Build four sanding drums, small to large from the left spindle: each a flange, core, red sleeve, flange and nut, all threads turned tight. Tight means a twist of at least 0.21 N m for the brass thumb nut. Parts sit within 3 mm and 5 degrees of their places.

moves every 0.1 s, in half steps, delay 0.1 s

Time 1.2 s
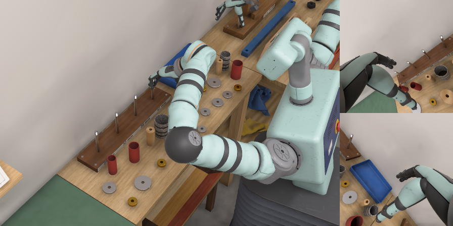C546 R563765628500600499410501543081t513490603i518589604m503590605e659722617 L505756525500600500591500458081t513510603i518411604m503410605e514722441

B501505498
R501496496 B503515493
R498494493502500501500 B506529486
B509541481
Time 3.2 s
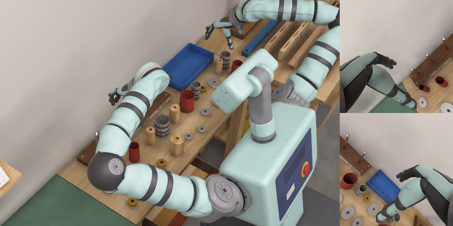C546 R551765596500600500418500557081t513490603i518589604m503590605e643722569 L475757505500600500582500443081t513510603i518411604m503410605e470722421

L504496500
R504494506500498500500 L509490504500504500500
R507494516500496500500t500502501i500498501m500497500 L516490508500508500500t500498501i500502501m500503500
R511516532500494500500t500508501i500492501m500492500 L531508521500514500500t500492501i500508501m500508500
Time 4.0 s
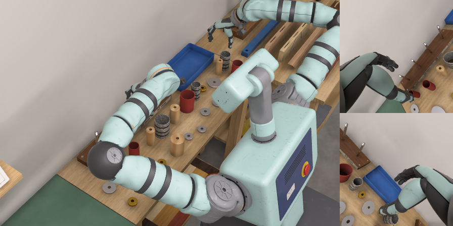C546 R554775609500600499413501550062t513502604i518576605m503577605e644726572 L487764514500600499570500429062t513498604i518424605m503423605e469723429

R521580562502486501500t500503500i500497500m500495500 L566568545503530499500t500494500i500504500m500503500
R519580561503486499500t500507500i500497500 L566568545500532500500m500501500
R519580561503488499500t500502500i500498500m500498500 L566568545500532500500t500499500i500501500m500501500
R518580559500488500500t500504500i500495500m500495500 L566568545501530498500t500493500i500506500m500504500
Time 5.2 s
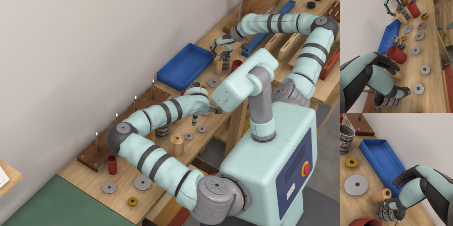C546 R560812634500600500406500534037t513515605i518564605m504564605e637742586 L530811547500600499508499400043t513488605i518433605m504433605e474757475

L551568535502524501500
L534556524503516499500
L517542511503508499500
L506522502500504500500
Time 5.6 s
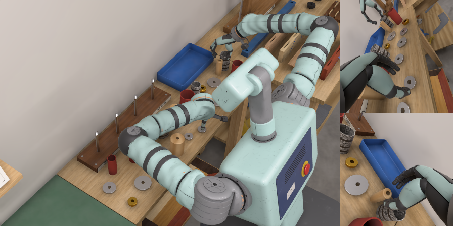C546 R560812634500600500406500534038t513514605i518565606m504564605e637741586 L539825554500600500493500400043t513489605i518433605m504433605e481770483

hold
hold
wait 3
R500492496 L500494496
hold
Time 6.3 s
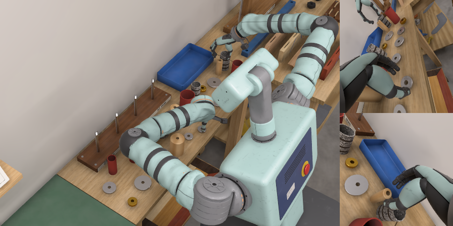C546 R560812634500600500406500534038t513514605i518565606m504564605e637741586 L539827555500600500492500400043t513489605i518433605m504433605e481772483

hold
R501496496
hold
hold
L499508497
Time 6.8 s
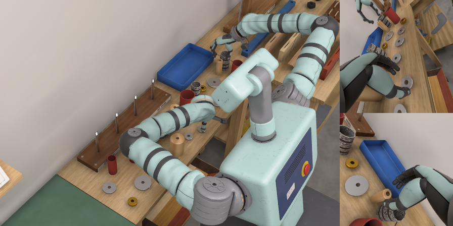C546 R560811633500600500406500534038t513514605i518565606m504564605e638741586 L539827555500600500492500400043t513489605i518433605m504433605e481772483

L498520499502500501500
L499526497
L499526497t500498500i500502500m500502500
L499518497t500493500i500507500m500507500
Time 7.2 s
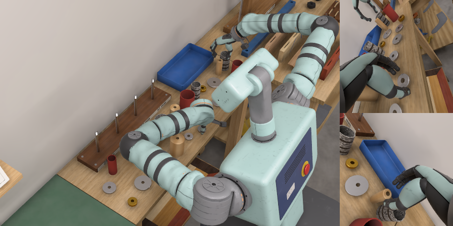C546 R560811633500600500406500534038t513514605i518565606m504564605e638741586 L539832555500600500492500400043t513489605i518433605m504433605e481775483

L501510498t500491500i500509500m500509500
Lt500495500i500503500m500501500
Lt501490498i500506499m500502499
L499504497t501488498i500507498m500502499
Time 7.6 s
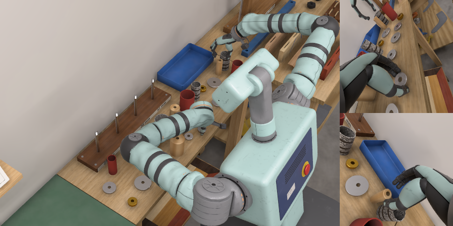C546 R560811633500600500406500534038t513514605i518565606m504564605e638741586 L539833555500600500492500400033t512484605i518438606m504439605e482777483

hold
Lt500493499
Lt500493499
Lm500503500
hold
L499488497
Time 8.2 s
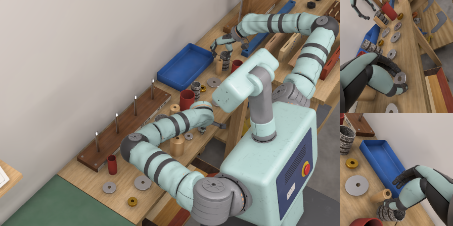C546 R560811633500600500406500534038t513514605i518565606m504564605e638741586 L539833555500600500492500400028t513480604i518440605m504440605e482777483

L495468496
L482442491501498498500t500491498i499506499m500503499
L464424483501496498500
L440424476500494500500
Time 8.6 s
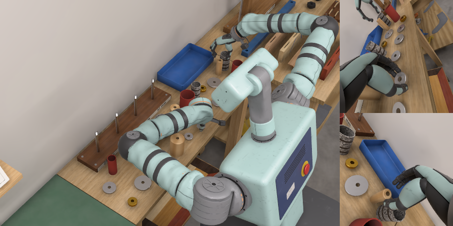C546 R560811633500600500406500534038t513514605i518565606m504564605e638741586 L537827554500600500492500400027t513480604i518440605m503440605e480773481

L422434474500494500500
L410448471500494500500
L404458466500492500500
L402468466499492502500
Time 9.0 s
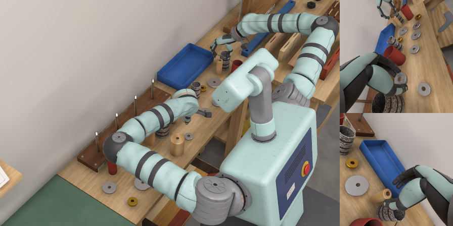C546 R560811633500600500406500534038t513514605i518565606m504564605e638741586 L521813549500600501497501400027t512480604i517440605m503440605e470763470

L402472466499492502500
L402472466500492500500
L400474465500492500500
L399474467499490502500
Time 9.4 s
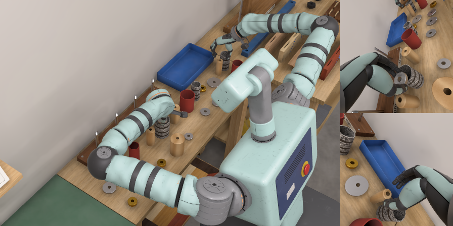C546 R560811633500600500406500534038t513514605i518565606m504564605e638741586 L499807541500600501503501400027t512480604i517440605m503440605e462760453

L401474467499490502500
L401474467500492500500
L402474466500492500500
L400474465500492500500
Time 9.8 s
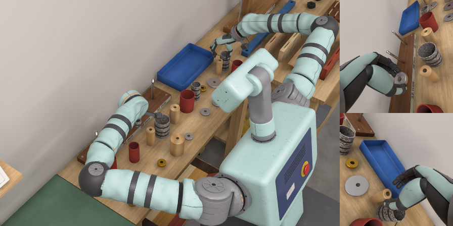C546 R560811633500600500406500534038t513514605i518565606m504564605e638741586 L477802534500600501509501400027t512480604i517440605m503440605e459758439

L400474465499492502500
L407478468499492502500
L417484471500492500500
L440498478
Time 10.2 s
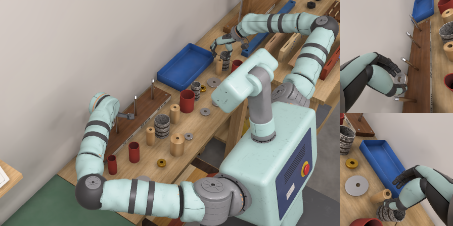C546 R560811633500600500406500534038t513514605i518565606m504564605e638741586 L456797526500600501515501401027t512480604i517440605m503440605e458757429

L465512486499496502500
L486510492499498502500
L497502497
hold
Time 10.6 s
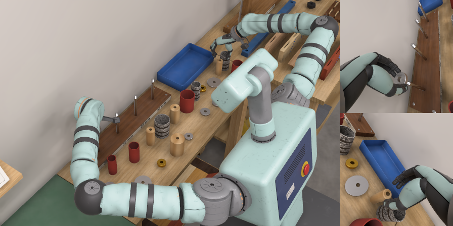C546 R560811633500600500406500534038t513514605i518565606m504564605e638741586 L446798523500600500518500402027t512480604i517440605m503440605e458758427

hold
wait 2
Lt502491499m500504499
L503498497
hold
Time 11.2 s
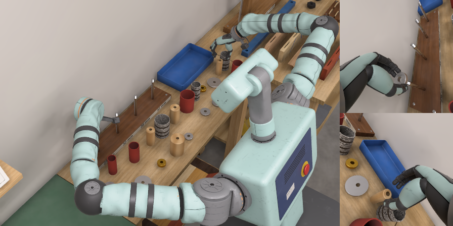C546 R560811633500600500406500534038t513514605i518565606m504564605e638741586 L446799523500600500518500402027t513480604i517440605m503440605e458758427

hold
L502500494499500504500
L502506494498500506500
L502508494499500504500
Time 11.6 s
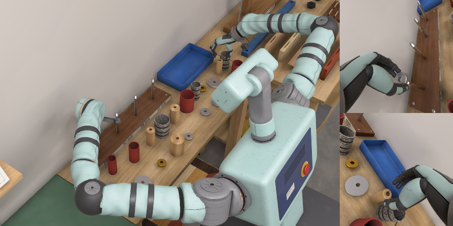C546 R560811633500600500406500534038t513514605i518565606m504564605e638741586 L447799523498600500518500402027t513480605i517440605m503441605e458758427

L501510496499500502500
L499516497t500491498
L501520498
L501524496
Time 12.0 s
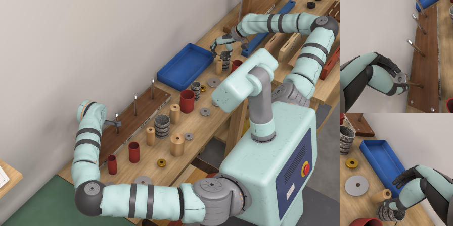C546 R560811633500600500406500534038t513514605i518565606m504564605e638741586 L447803523497600499518499402027t513480605i517440605m503441605e458759427

L501526496501500498500
L499528497503500488500
L497528497505500476500
L495528496505500470500
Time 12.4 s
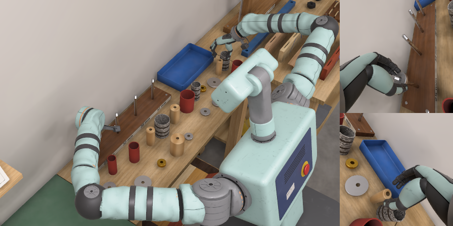C546 R560811633500600500406500534038t513514605i518565606m504564605e638741586 L447809523503600500518499402027t513480605i517440605m503441605e458763427

L495528496505500470500
L495530496505500470500
L495530496505500472500
L499534497502500484500
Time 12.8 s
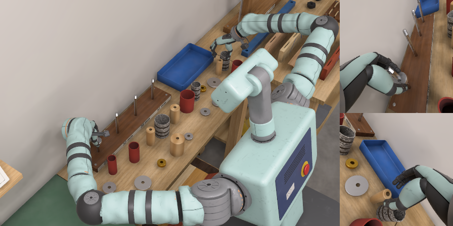C546 R560811633500600500406500534038t513514605i518565606m504564605e638741586 L446816523526596504518499402027t513480605i517440605m503441605e458770427

L501538496
L501536496
L501532498t500493498i500504499m501503499
L501524496t500498500i500502500m500501500
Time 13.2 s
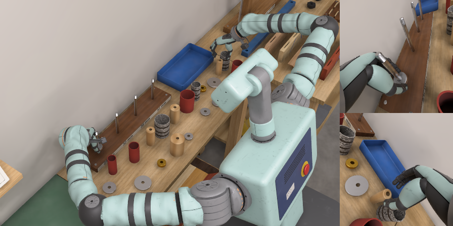C546 R560811633500600500406500534038t513514605i518565606m504564605e638741586 L446824523530595505518499402027t513480605i517440605m503441605e458776428

L501516496t500501500i500499500m500499500
Li500499500m500499500
Lt500502500i500498500m500498500
L501500498t500502500i500497500m500497501
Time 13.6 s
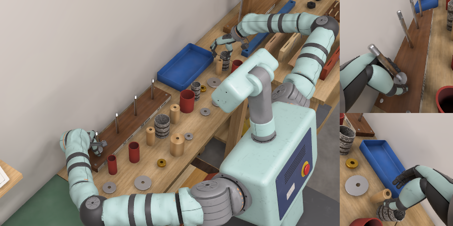C546 R560811633500600500406500534038t513514605i518565606m504564605e638741586 L446827523530595505518500402030t513482605i517439605m503440604e459778428

Lt500507500i500494500m500493501
Lm500491501
Li500497500m500489501
Lm500490501
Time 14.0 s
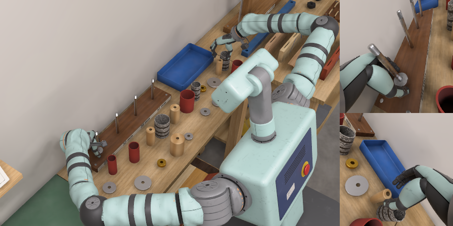C546 R560811633500600500406500534038t513514605i518565606m504564605e638741586 L446827523530595505518500402040t512487605i517433605m503436604e459778428

R501498498 L501496498m500492502
R498512499 L501480498m500493502
R498526499 L501460498
R500532500 L501430498m500503500
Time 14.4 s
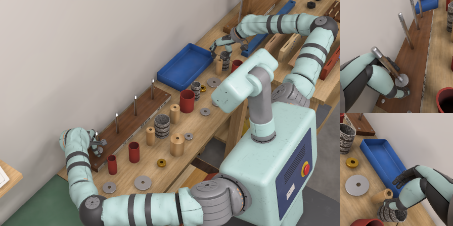C546 R560814633500600500406500534038t513514605i518565606m504564605e637742586 L446825523530595505518499402046t512489605i517433605m504427606e459778428

R501530498501500503500t500503500i500497500m500497500 L501408496m500505499e496450500
R501518496t500509500i500491500m500491500 L504400491m500505499e497446497
R501508496500500500500t500507500i500492500m500493500 L505402483499500502500t500499500e497450490
Rt500506499i500496499m500498499 L507418460500502506500t500497500i500502500e500456468
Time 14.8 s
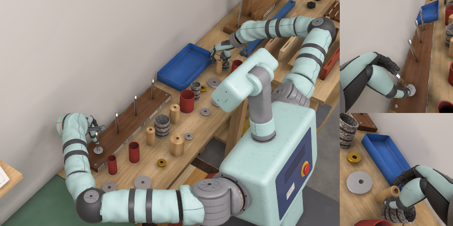C546 R560819633499600500406499534028t513519605i518560606m504559605e636744588 L446806522530595505518499402044t512489605i517433605m504432605e458768427

Rt500501500i500497500m500498500 L512436436499504513500t501492499i500505500m500502500
R501494498t500504500i500495500m500495500 L517450414498506516500t500499500i501500500
Ri500496500m500496500 L520466400497506518500t500502500i500499500m500501500
Rt500501500i500498500 L520480394497506518500
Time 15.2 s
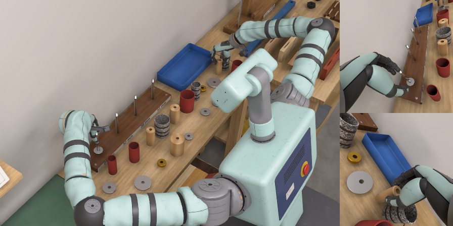C546 R559820633500600500406500534021t513522605i518555606m504556605e636745588 L449793507520598503515500401038t513485604i518435605m504433605e459758414

R501494498t500507498i500497499 L520490394497506518500
R499478497t501513496i500493497m500497498 L519498398497506518500
R496458494500498500500t501517495i499490497m500496498 L518506406497506518500
R481440477500496500500t501515495m500495498 L514514432499506513500
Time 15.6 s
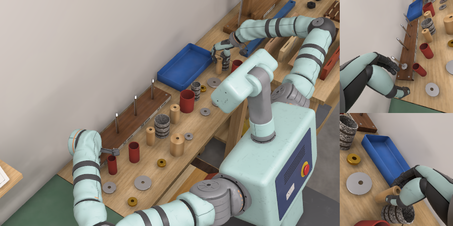C546 R559817633500600500406500534018t513524604i518554605m503556605e636744588 L453792485505600501512501401041t513488605i518434605m504433605e468752392

R463432462500494500500t501515495i499490497m500494498 L508520462500504506500
R447438449500492500500 L502516484
R434450438500488500500 L500506494
R427464430500488500500
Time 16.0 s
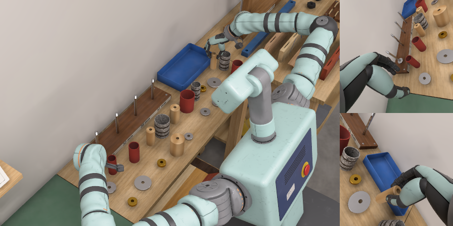C546 R550804624500600500404500528017t513525604i517553605m503555605e637742587 L454795478500600501509501400042t513488605i518434605m504433605e475749384

R424474427500488500500
R424476425499486502500
R424478425499486502500
R424480425499488502500e437536533
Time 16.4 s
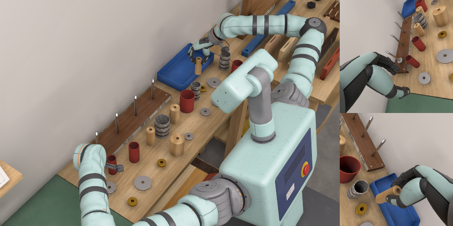C546 R534799608500600500402500519017t513525604i517553605m503555605e630747592 L454795478500600501509500400042t513488605i518434605m504433605e475749384

R424480425500488500500e430530530
R424478425500486500500
R422480424499486502500
R422480426499488502500
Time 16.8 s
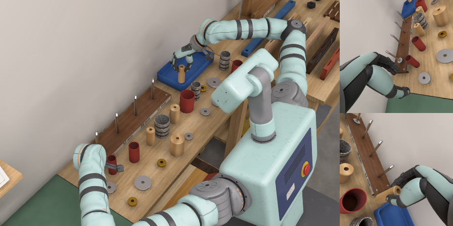C546 R517795591500600500400500509017t513525604i517553605m503555605e615754598 L454796478500600500509500400042t513488605i518434605m504433605e475749384

R424480425499488502500
R426480426499488502500
R426480426500486500500
R424480427500486500500
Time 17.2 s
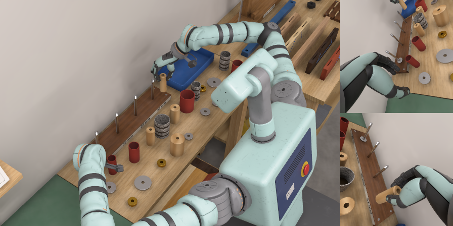C546 R500791575500600500400500500017t513525604i517553605m503555605e595758600 L454796478500600500509500400042t513488605i518434605m504433605e475749384

R424480425499488502500
R426478426499488502500
R425478428501488503500
R425480428501488503500
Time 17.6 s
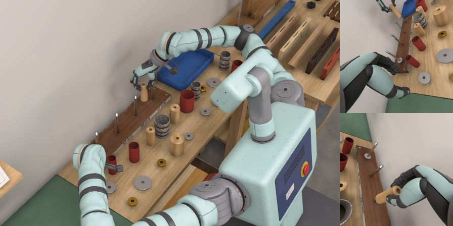C546 R483787558501600500401501490017t513525604i517553605m503555605e573758595 L454796478500600500509500400042t513488605i518434605m504433605e475749384

R425480428499488502500
R425480428499486502500
R425480428499486502500
R425480429499488502500
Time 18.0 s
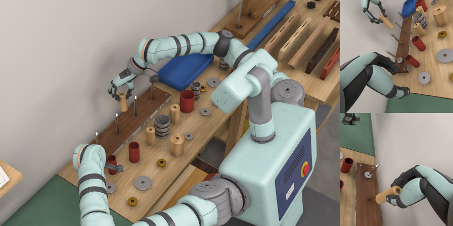C546 R466783542501600500402501480017t513525604i517553605m503555605e553757584 L454796478500600501509500400042t513488605i518434605m504433605e475749384

R427482430499488502500
R433492435499488504500
R442502445499490504500
R462516466
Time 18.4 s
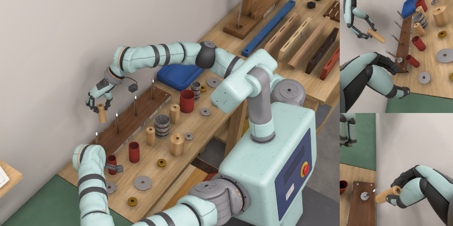C546 R450781526501600500404501471017t513525604i517553605m503555605e538755566 L454796477500600501509501400042t513488605i518434605m504433605e475749384

R482524484501498503500t500514496
R496516499
hold
R504496501499500502500
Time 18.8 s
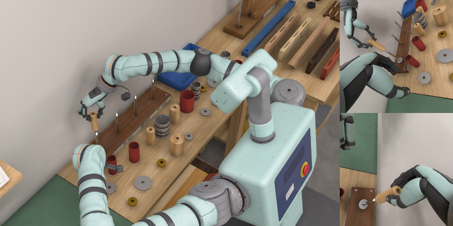C546 R446785522500600500405500469017t512524604i517553605m503555605e533757560 L454796478500600501509501400042t513488605i518434605m504433605e475749384

hold
hold
R504498501
R506498502 L504496501
R507498505 L503496503
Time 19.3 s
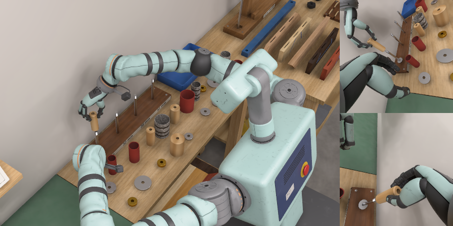C546 R446785522500600500405500469017t512524604i517553605m503555605e534757560 L454796477501600501509501400042t513488605i518434605m504433605e475749384

hold
hold
R504498500
R506500496499500502500
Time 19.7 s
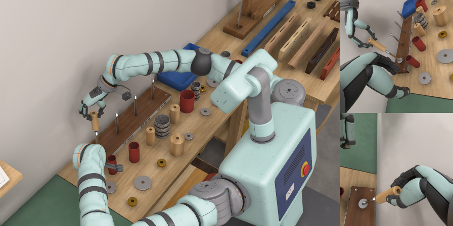C546 R446786523500600500405500469017t512524604i517553605m503555605e534758561 L454796478500600501509501400042t513488605i518434605m504433605e475749384

R509504495499500504500
R508508497
R504512500
R502514501
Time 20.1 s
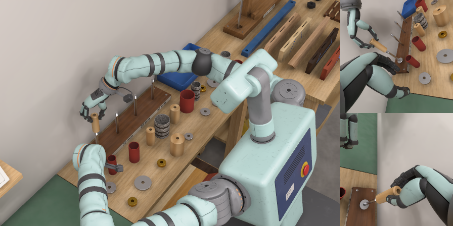C546 R447787522498600499405498469017t512524604i517553605m503555605e535759562 L454796478500600501509501400042t513488605i518434605m504433605e475749384

R503520499
R504532500
R504544501
R504552501
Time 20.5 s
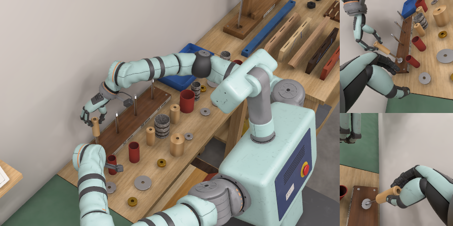C546 R447793522498600499405498469017t512524604i517553605m503555605e535762562 L454796478500600501509501400042t513488605i518434605m504433605e475749384

R504556500
R504556500
R504552500t501511497i500492498m501495499e501528498
R504542500t501504499i500497499m500498499e501520498
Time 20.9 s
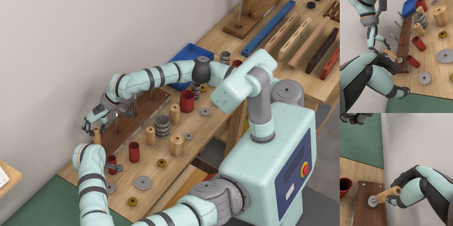C546 R447806522498600499405498469017t512524604i517553605m503556605e535770563 L454796478501600501509501400042t513488605i518434605m504433605e475749384

R504528501t500499500i500501500m500501500
Rt500498500i500501500
Rt500498500i500502500m500502500
Rt500498500i500502500m500502500
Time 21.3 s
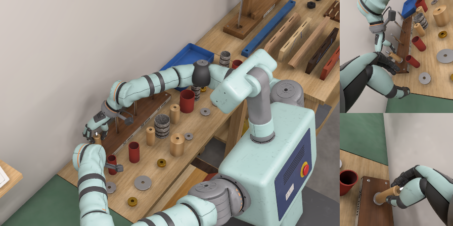C546 R447813522498600499405498469021t512523604i518555605m503557605e536773563 L454796478500600501509501400042t513488605i518434605m504433605e475749384

Rt500495500i500507500m500506500
Rt501493500i500508500m500506500
hold
hold
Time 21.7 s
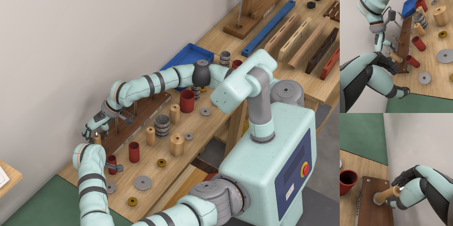C546 R447812522498600499405498469030t512518604i518561605m503562605e536773563 L454796478500600501509501400042t513488605i518434605m504433605e475749384

hold
R503496499
R503494497
hold
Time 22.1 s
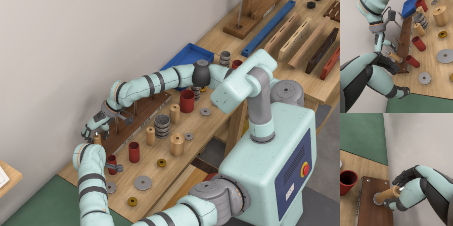C546 R447812522498600499405498469036t513515604i518564605m503564605e536773563 L454796478500600501509501400042t513488605i518434605m504433605e475749384

hold
hold
R504478501
R504458501
R504438500
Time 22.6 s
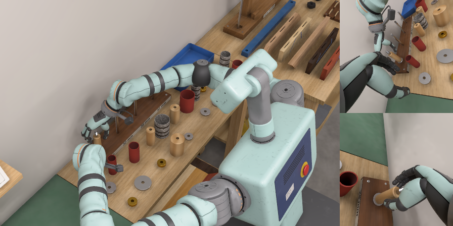C546 R447811522498600499405498469036t513515604i518564605m503564605e535772563 L454796478501600501509501400042t513488605i518434605m504433605e475749384

R508424501t500497500i500503500m501503500
R522432504500496500500
R541452510500492500500
R568474518500488500500m500501500
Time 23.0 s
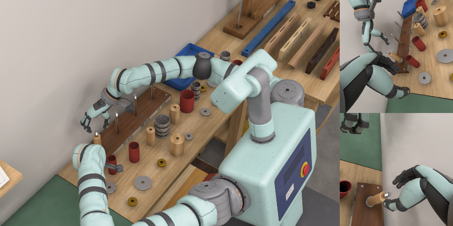C546 R449797522498600499405498468040t513513604i518566605m504566605e536764565 L454796478501600501509501400042t513488605i518434605m504433605e475749384

R589494525500484500500 L505496504
R600510529499482497500 L507488509499502502500
R603518528499480497500 L508484518499504502500
R603524528499480497500 L511496539500506500500
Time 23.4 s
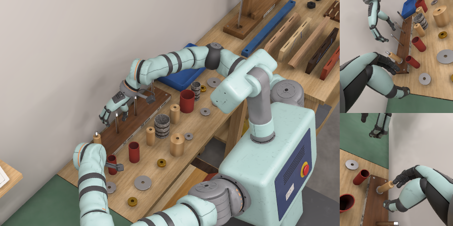C546 R466795527498600499409498458042t513512604i518567605m504567605e547765579 L455795479500600500509500400042t513488605i518434605m504433605e474749385

R601526527499482497500 L516516558500510500500
R601526527501482496500 L518532574499514502500
R603524528501480496500 L520540579499514502500
R603524528499480497500 L522548575499514502500e465540577
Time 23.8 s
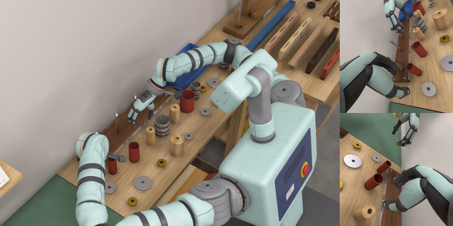C546 R487801534498600500416498446042t513512604i518567605m504567605e564770591 L457798490500600500501500400042t513488605i518434605m504433605e466755395

R604524526499480497500 L519550566500512500500e474538571
R604526526501480498500 L514544542502508501500
R601530527501482496500 L509534521502504501500
R592538523500484496500 L503516508
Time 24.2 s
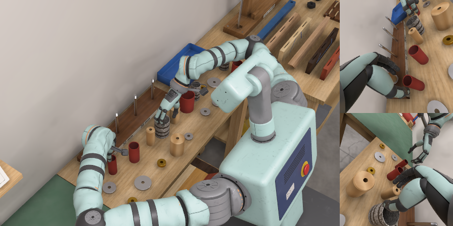C546 R509806540498600500425499434042t513512604i518567605m504567605e585772598 L460809504500600499492499400042t513488605i517434605m504433605e461763408

R581548519499484497500 L502504501
R553558512
R526564506501496498500
R510558502
